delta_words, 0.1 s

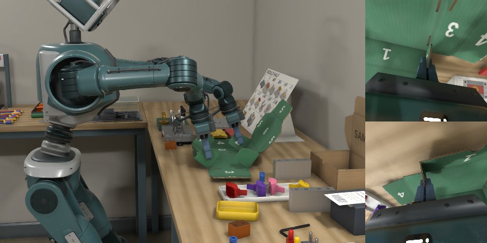R 89 480 1671, 23 97 0, -1 0 100, 2. L 223 485 1882, 34 94 0, 0 0 100, 2. Base. Camera 1386, 0 21 98, 100 0 0

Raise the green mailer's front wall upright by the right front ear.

R right 14 down 3 tipleft 15 close 2 L right 0 tipaway 0 close 2 B500500500
